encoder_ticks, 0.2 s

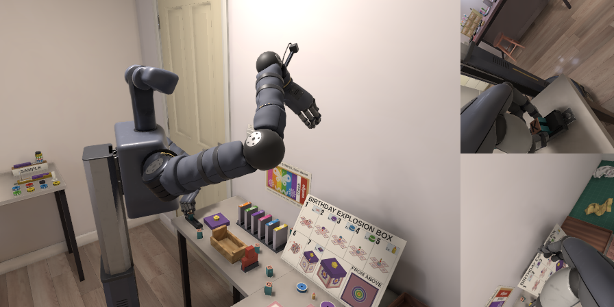R joints 123 47 -77 101 -93 97 -50, 540 -179 667, 41 61 -68, 54 -76 -36, 96, tips 15 -12 123, 21 106 124, 4 106 125, -13 107 122, -28 104 102. L joints 25 73 -69 101 97 -72 -149, 250 363 38, 10 -17 -98, 95 32 4, 8, tips 14 -31 124, 15 -62 126, 7 -45 63, -10 -43 56, -22 -41 51. Torso joints 828. Camera -42 -1082 919, 32 88 -35, 94 -35 -2
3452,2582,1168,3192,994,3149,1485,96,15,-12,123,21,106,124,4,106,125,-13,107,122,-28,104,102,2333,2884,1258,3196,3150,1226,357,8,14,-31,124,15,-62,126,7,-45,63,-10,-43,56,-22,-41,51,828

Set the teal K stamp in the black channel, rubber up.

3452,2580,1168,3191,994,3149,1485,96,15,-12,123,21,106,124,4,106,125,-13,107,122,-28,104,102,2333,2885,1258,3196,3148,1226,357,0,16,-39,122,16,-54,124,7,-45,63,-10,-43,56,-21,-41,51,828
